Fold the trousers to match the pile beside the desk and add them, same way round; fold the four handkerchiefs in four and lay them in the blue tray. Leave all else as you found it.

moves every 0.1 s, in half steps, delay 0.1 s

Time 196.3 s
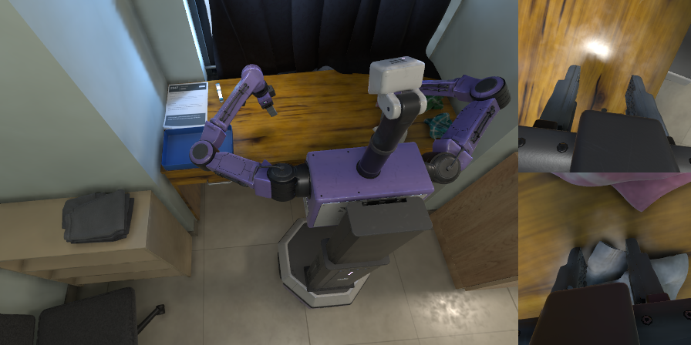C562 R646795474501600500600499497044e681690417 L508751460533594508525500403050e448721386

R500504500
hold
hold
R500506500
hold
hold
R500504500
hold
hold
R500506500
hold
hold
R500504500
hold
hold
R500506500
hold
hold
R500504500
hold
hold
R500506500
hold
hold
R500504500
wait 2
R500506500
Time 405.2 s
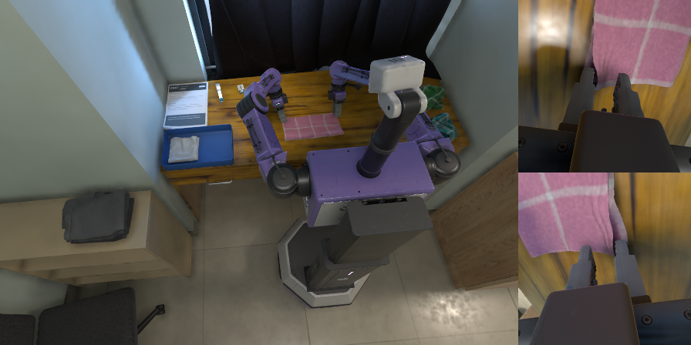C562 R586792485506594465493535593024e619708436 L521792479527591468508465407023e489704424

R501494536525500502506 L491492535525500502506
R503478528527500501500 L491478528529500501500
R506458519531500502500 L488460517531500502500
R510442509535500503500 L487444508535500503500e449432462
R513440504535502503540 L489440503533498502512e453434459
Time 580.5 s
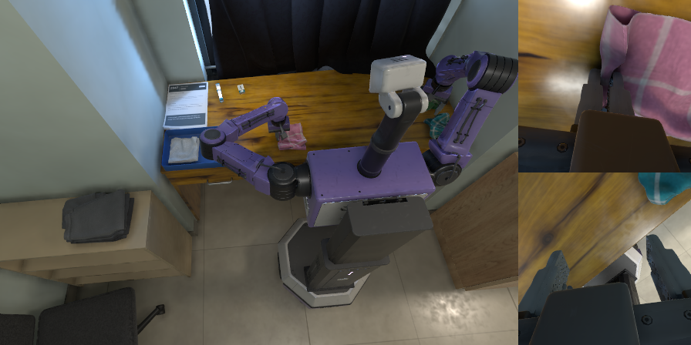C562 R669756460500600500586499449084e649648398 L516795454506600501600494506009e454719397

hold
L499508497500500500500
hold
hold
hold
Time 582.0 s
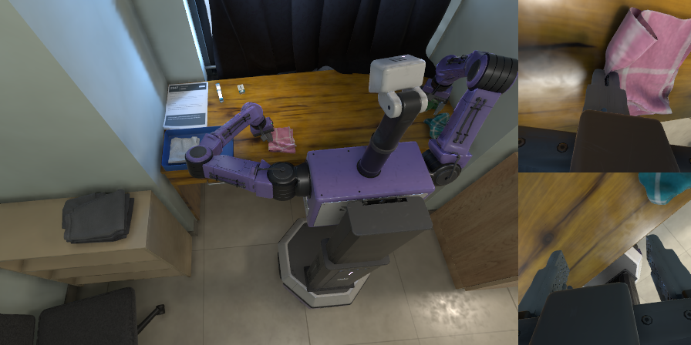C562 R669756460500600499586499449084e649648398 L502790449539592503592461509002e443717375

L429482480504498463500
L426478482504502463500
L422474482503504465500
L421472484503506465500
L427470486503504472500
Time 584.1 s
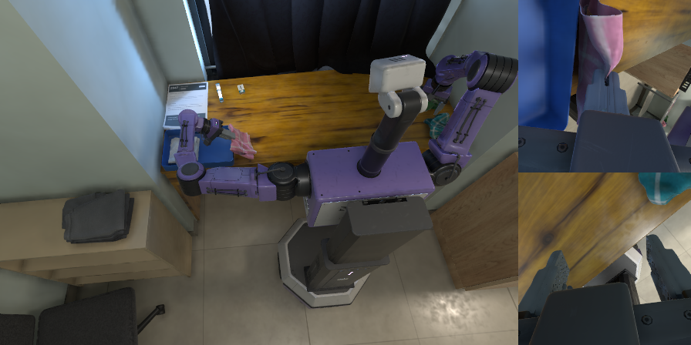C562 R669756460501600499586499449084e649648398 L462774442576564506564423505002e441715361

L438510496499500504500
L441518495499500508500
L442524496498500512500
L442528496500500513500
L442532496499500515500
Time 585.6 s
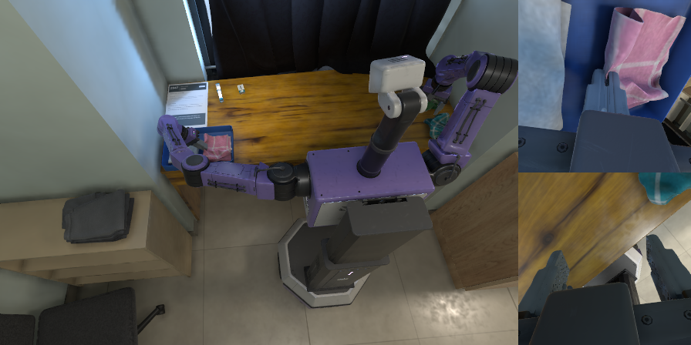C562 R669756460501600499586499449084e649648398 L429790439555583503583445507002e442718370

hold
hold
hold
L498500499501500511515
L498500499501500523500
L498498499500500532500
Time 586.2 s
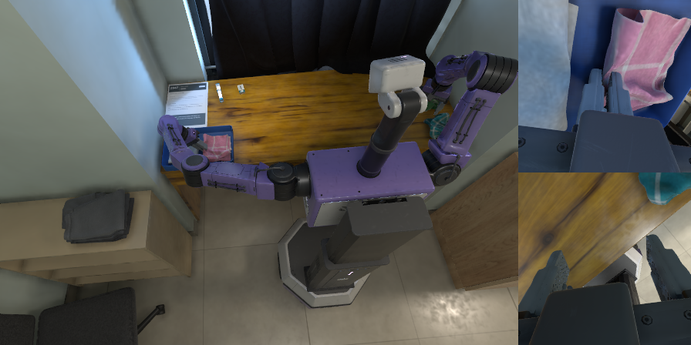C562 R669756460501600499586499449084e649648398 L429791439552585504585448507017e442718370

L500498500499500534500
L496500501498500533500
L490502499498500533500
L485502499497500535500
L484498499499500534504
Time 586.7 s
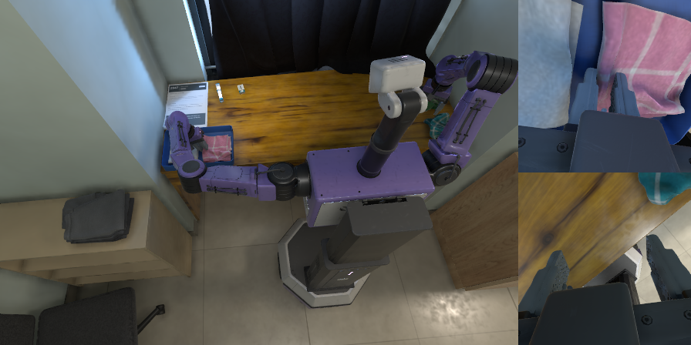C562 R669756460501600499586499449084e649648398 L428791439530596502595470507017e441715363

L491484497499500529500
L499468497499498523500
L506456496497500520500
L508452494498500518516
L520452490499500515500
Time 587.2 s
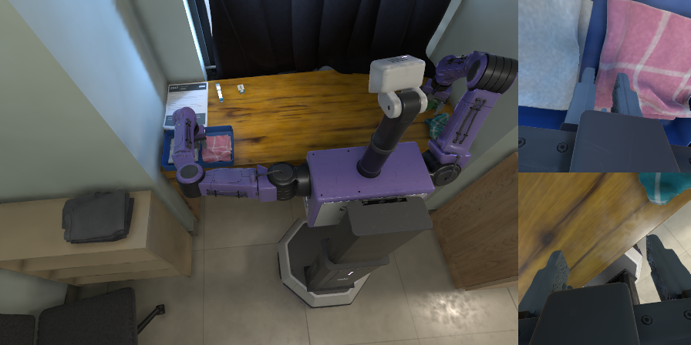C562 R669756460501600499586499449084e649648398 L427786439510599501599490508035e441714359

L535454484499500510500
L545456479499500508500
L547456478497500508500
L547458478499500508500
L547460480498500506500
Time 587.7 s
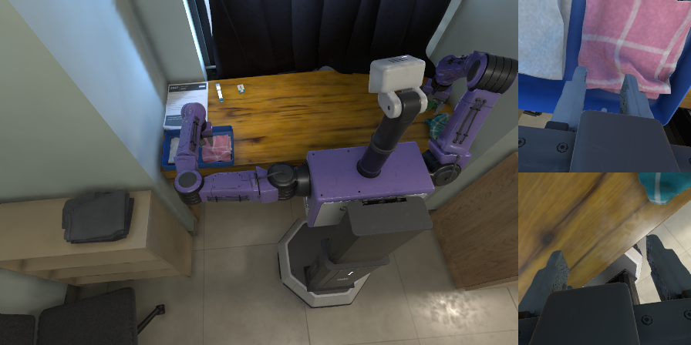C562 R669756460501600499586499449084e649648398 L435775435501600501600499508037e441712351

L532472485499500504500e501492484
Le500492494
L505496497
hold
hold
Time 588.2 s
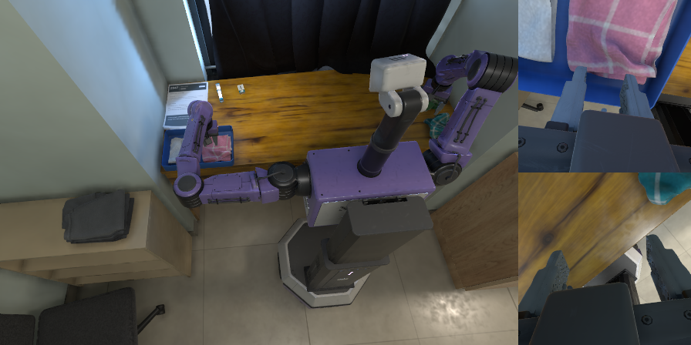C562 R669756460501600499586499449084e649648398 L439772433499600500600501508037e441711349

hold
L518522516500500500494
L535544535
R500500500 L549562550
L548564552
L535560535
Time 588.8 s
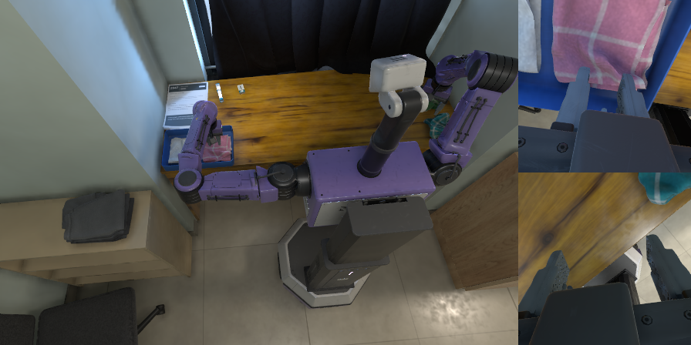C562 R669756460501600500586499449084e649648398 L444777438500600500600500508031e440712354

L518554515
L506550502
L502548494501500498500
L501534484
L503518472
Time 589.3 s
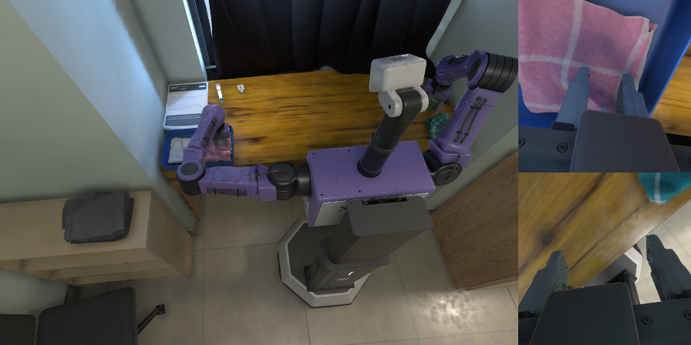C562 R669756460501600499586499449084e649648398 L448790441500600500600500508031e441714361

L503506459
L502502454
L502502454
L504502457
L503504465
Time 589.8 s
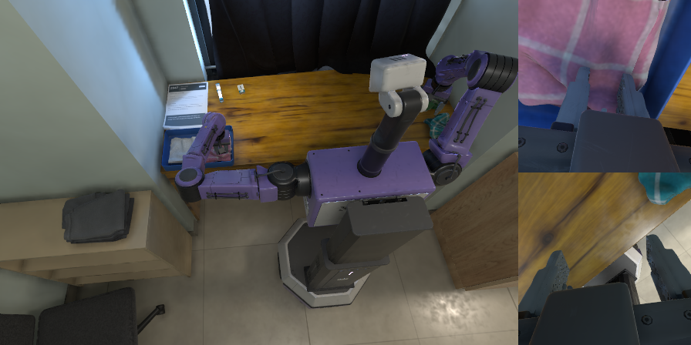C562 R669756459501600499586499449084e649648398 L449792434500600500600500508031e440713354

L502506473
L501506484
hold
hold
hold
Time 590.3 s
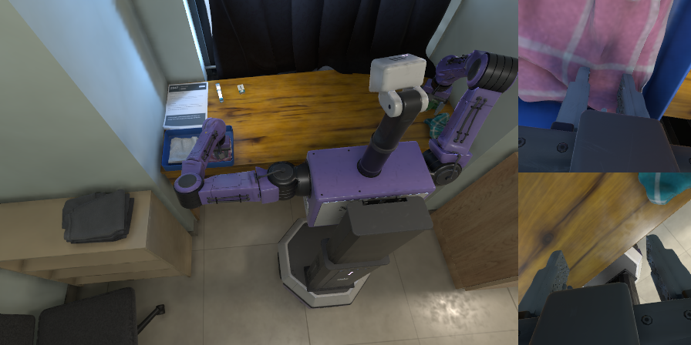C562 R669756460501600499586499449084e649648398 L449793429500600500600500508031e441712349

hold
L500502500
L500504500
L500506500
L500506500
L500506500
L500506500
hold
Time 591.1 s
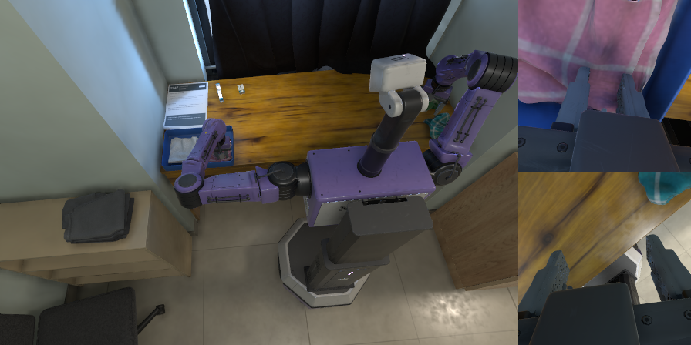C562 R669756459500600499586499449084e649648398 L449794429500600500600500508031e441713349

hold
L498474499
L496446499
L496422501
L496414499500500500518
L492414497
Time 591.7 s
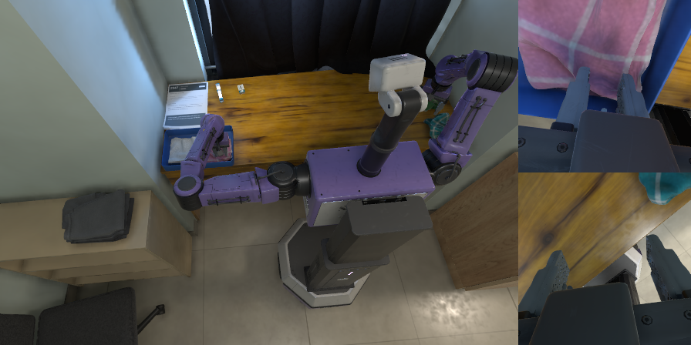C562 R669756460501600499586499449084e649648398 L449783429500600500600500508043e441712346

L484416497
L478420497
L478424497
L484446497
hold
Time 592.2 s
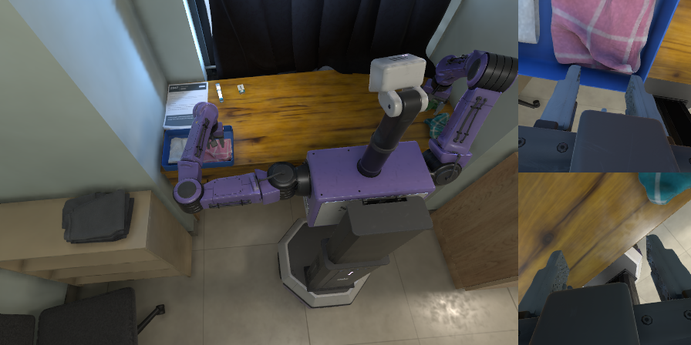C562 R669756460501600499586499449084e649648398 L445766428500600500600500508049e441711344

hold
hold
hold
R523524489500500500474 L520490511508514501500
R546548477 L537482521517526499500
R563570468 L553474530522536499500
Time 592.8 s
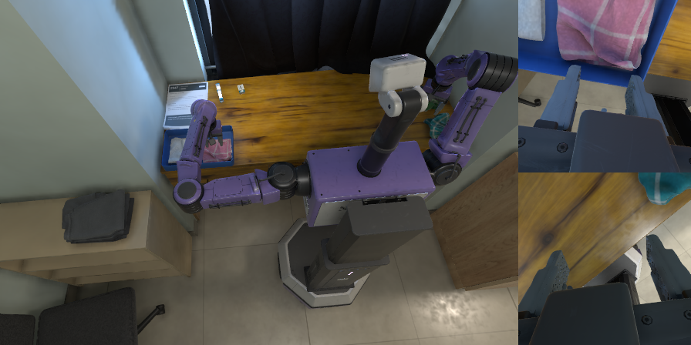C562 R671758459501600499586499449069e651649399 L446765429500600502600499504049e441711343

R570574466501500503500 L558470534523538499500
R568576466 L558470534523540499500
R564572466 L556472533524540497500
R546564475 L555476531521536494500
R528552484 L556478533520532492500
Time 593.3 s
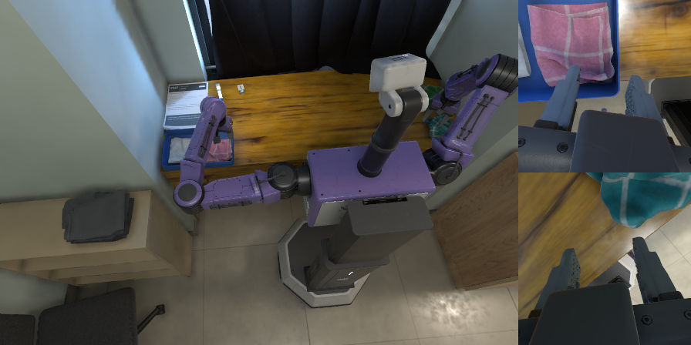C562 R684772453499600500586501449058e661654403 L457759435503598517598500479049e441712343

R515546492 L556480533520530492500
R510542495 L556482533520530490500
R508542496 L554482533518530489500
R508542494 L556482533518530491500
R508542496 L556482533518528491500
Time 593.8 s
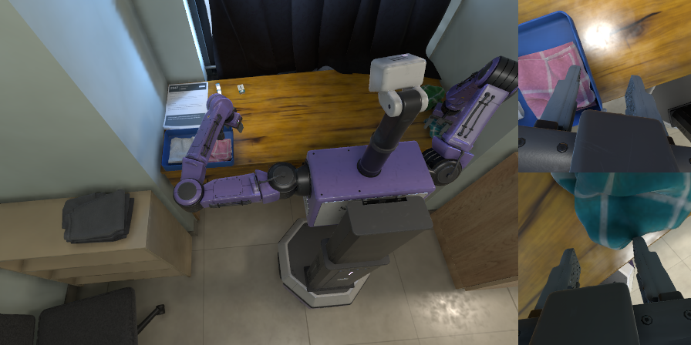C562 R688784450499600500586500449058e667661408 L470755443516594530589499454049e441712346

R508540496500500500460 L557482532518528489500
R505528497500500500460 L557484532519530487500
R503514497501500498460 L556486533518532485500
R501504498501500498490 L556488533518532483500
R500500500500500500492 L554490533517532480500
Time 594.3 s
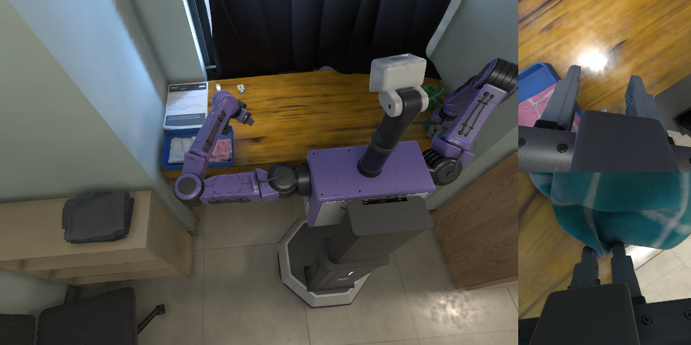C562 R689790450499600500586500449016e669664410 L481751449529589536578500438049e441712350

R500500500500500500494 L554490533519532481500
L556488533517532480500
L556488533517530480500
L553488530516530482500
L535492520513520487500
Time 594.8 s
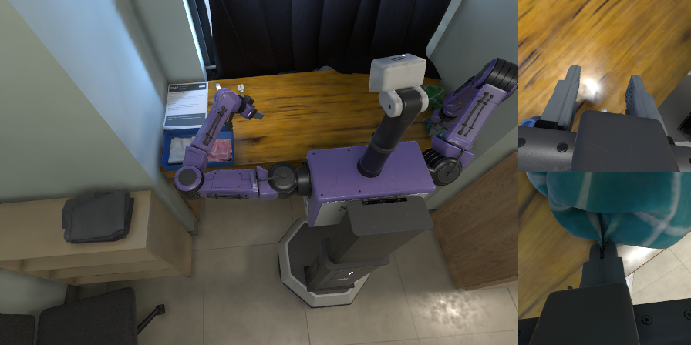C562 R689790449500600500586500449003e668664410 L494749457552577537559499419049e440711358

L518496510
hold
hold
hold
hold
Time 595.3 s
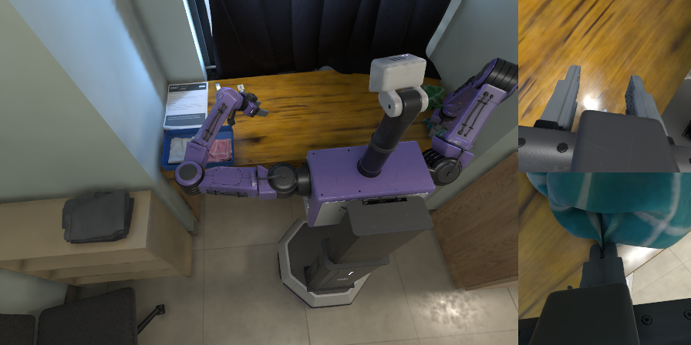C562 R689790449500600500586500449003e668664410 L497748459557573537554500416049e441710359

R499486502500498500500 L509498505501504498500
R497472503 L516496509502508494500
R494460504500496500500 L521496513503512492500
R492454506500494500500 L518496515503512491500
R485440506500490500500 L519496513505512491500
R479422508500486500500 L517496512505510491500
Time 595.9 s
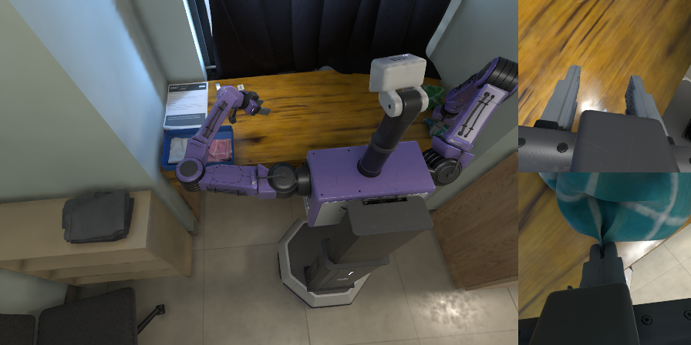C562 R689785450500600500587500451003e667661408 L500748461562571534549500413049e441710363

R474410508500482500500 L518496510505510491500
R472406508500480500500 L516498508503512491500
R470406507500480500500 L516498509503512491500
R472406508499482502500 L518498510505512491500
R472404508499482502500 L518498510505512491500
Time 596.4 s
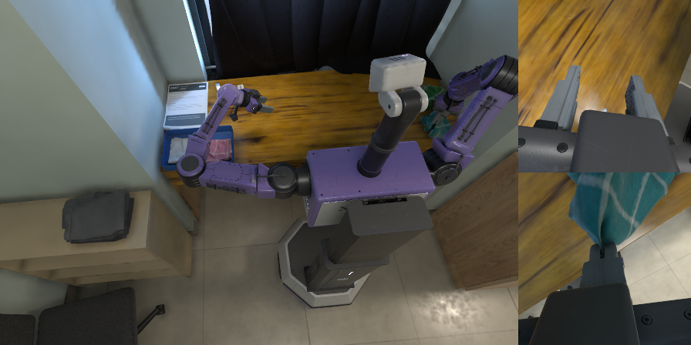C562 R683767452500600501593500463003e661651398 L504747464569565531541499409049e441710367

R470406509499480502500 L518498508505510491500
R458410511500478500500 L518498508503510491500
R444418515498474499500 L516498509503510491500
R435422518500472500500e454478474 L514498509503510491500
R430422519500470500500e429480485 L514498509503510492500e504508520
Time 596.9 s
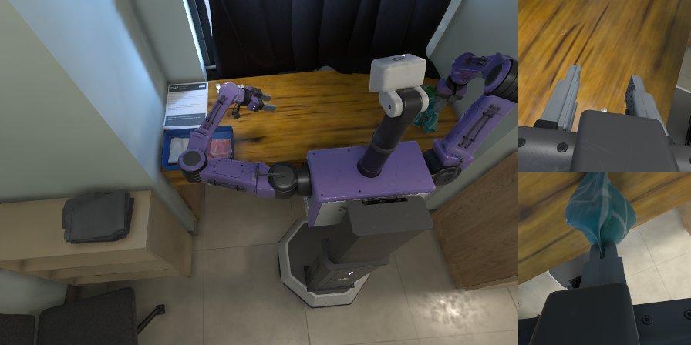C562 R674745454500600500598500479003e653644387 L508747466576559526533500405049e442710372

R430422519500470500500e408482491 L514498509503510492500
R429422518500470500500e400488496 L514498509503510492500
R429424518500470500500e400494496 L512498508503510492500
R430424519499470502500e406500496 L512498508503510492500
R430424519499470502500e415506495 L515498507501510492500
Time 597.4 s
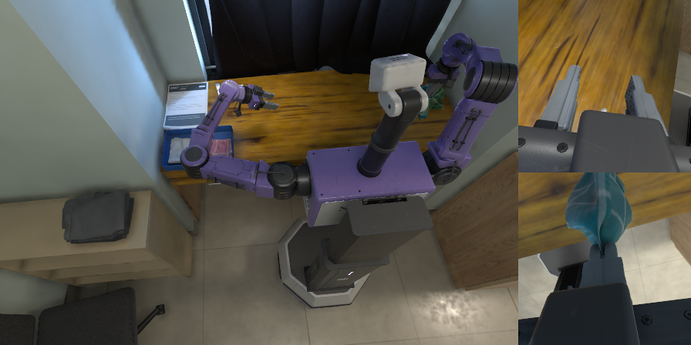C562 R659728458500600501600500501003e632641385 L511746468581554521525500403049e443711376

R430422519499472502500e423508496 L515498507501508492500
R430422519500472500500e434510495 L515498507503508492500
R429424518500472500500e444510496 L514498509503508492500
R422438520500470500500e457510496 L513498506502508494500
R413452522499470502500e468508500 L511500506501508496500
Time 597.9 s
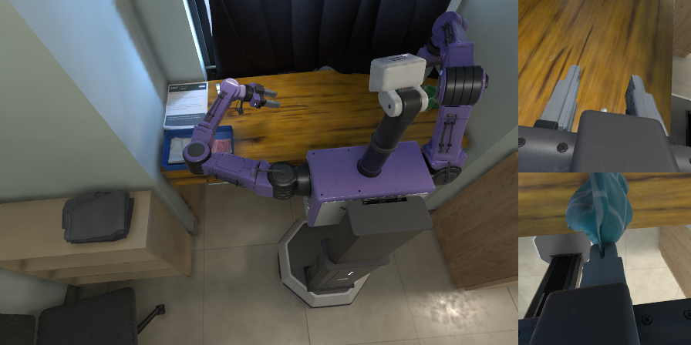C562 R644712462500600501597500523003e618643383 L514746470586549516519500402049e445712380

R406464524499470502500 L509500505501506496500
R403466525499472502500e496502505 L509500505499504496500
R403468525500472500500e516498508 L509498505499504496500
R403466525500470500500e532494513 L507498504499504496500
R404466523500470500500e536496518 L509498505501506496500
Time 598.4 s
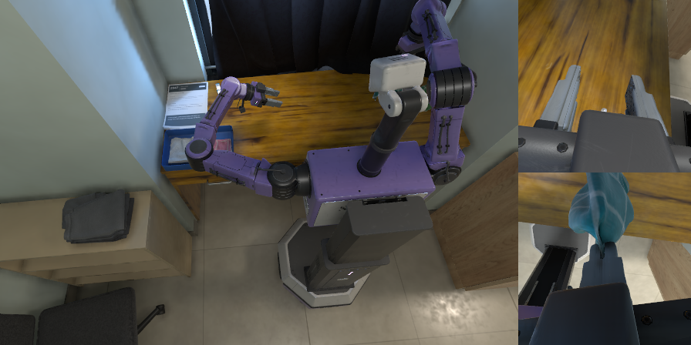C562 R626705467500600500591500541003e616644384 L516746471588546513515499401049e446713383

R404466523499470502500e525502527 L509498505501506496500
R403466525501472503500e512508534 L509498505501506496500
R401466524501472503500e508512540 L507500504501504496500
R401466524502472501500e498518544 L507500504499504496500
R401466524500470500500e488524549 L507500504499504496500
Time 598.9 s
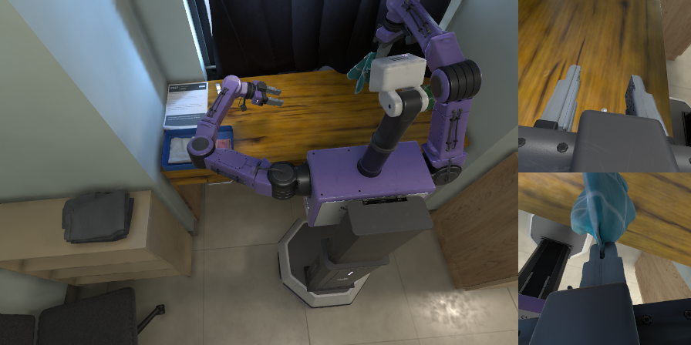C562 R603697472500600500579500562003e621645391 L518746472590543510511500401049e447713386

R403468525500470500500e486530556 L509498503499506496500
R408470522499472502500e485532558 L509498505501504496500
R436480515499480502500 L505500504501504496500
R468488508
R491496501
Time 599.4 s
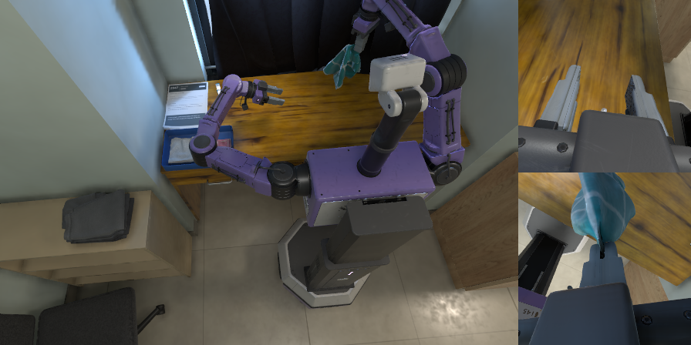C562 R585691477500600500566500575003e618650400 L519746473591541507508500400049e448714388

hold
hold
hold
L500500500
hold
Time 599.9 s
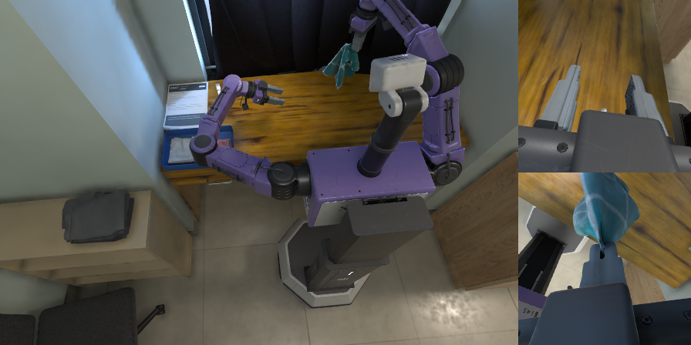C562 R584690477500600500565500576003e618651401 L519746473591540506507500400049e448714388

hold
hold
hold
hold
hold
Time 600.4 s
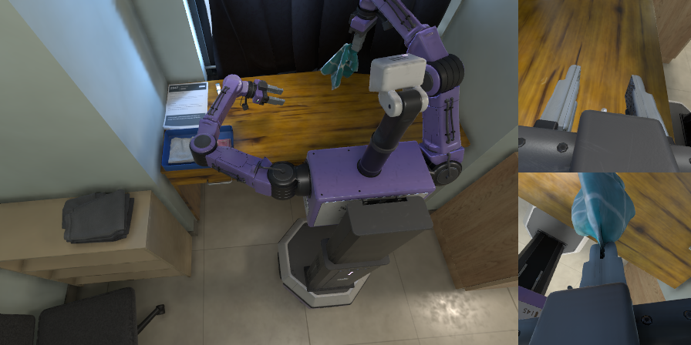C562 R584690477500600500565500576003e618651401 L519746473591540507507500400049e448714388

hold
hold
hold
hold
hold
